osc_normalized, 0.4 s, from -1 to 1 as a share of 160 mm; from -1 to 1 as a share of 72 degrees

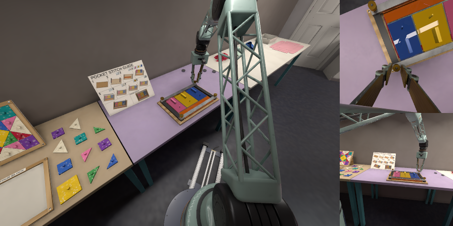R 953 -255 80, 0 0 -100, 7 100 0, 34. Base. Head -13 48. Camera 57 192 705, 66 -15 -74, -23 -97 0

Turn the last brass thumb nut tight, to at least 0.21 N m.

[-0.001, 0.000, -0.007, 0.000, 0.000, 0.283, 0.61, 0.000, 0.000, 0.000, 0.000, 0.000]
